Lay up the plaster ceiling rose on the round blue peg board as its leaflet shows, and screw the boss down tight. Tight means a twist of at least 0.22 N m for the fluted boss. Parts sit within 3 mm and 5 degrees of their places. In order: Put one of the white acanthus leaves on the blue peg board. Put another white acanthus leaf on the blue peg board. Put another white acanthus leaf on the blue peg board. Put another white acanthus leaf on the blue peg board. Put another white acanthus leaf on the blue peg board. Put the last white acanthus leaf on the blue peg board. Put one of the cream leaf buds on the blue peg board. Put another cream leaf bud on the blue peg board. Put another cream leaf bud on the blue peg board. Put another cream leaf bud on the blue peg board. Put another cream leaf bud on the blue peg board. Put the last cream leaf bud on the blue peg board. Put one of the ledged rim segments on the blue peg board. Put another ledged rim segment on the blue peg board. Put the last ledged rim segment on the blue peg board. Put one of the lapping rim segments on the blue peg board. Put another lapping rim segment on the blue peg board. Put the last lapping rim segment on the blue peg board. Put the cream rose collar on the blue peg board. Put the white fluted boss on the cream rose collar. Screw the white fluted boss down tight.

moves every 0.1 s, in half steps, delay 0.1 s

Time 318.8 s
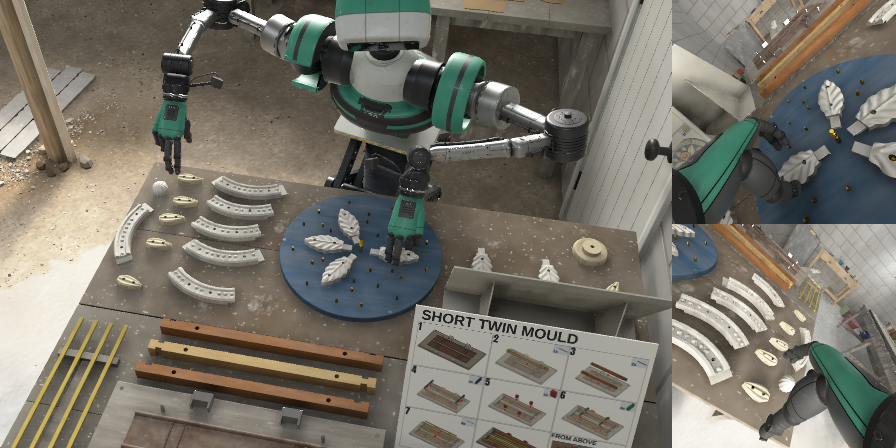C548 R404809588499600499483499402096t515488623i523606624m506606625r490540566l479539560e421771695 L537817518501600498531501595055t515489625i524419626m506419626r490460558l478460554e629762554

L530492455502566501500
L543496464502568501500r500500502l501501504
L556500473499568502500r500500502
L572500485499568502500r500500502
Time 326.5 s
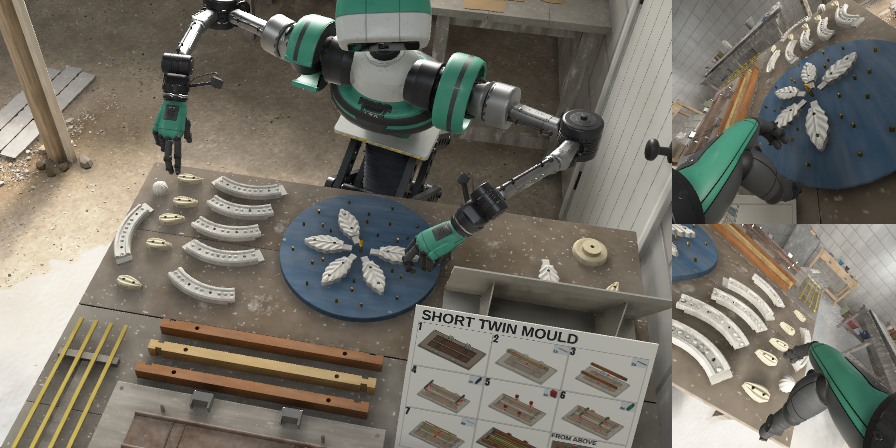C548 R404809588499600499483499402096t515488623i523606624m506606625r490540566l479539560e421771695 L557816507499600499598501518057t515490624i524417625m506417625r490460565l479461558e641771565

L617500505501514498500
L616500502501514498500
L616500502502514497500
L616500502502514497500e515518530
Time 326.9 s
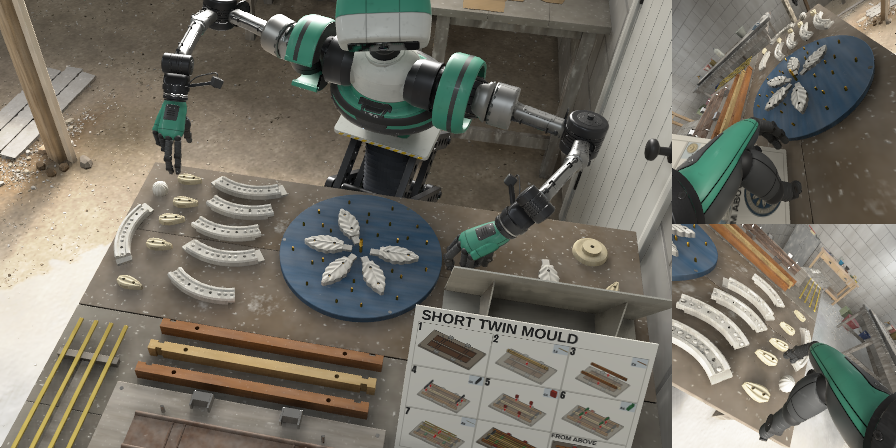C548 R404809588499600499483499402096t515488623i523606624m506606625r490540566l479539560e421771695 L580816507499600499600501509057t515490624i524417625m506417625r490460566l479461560e648780575

L618500500501514498500
L618502500501514498500
L618500500501514498500
L616502502502514497500
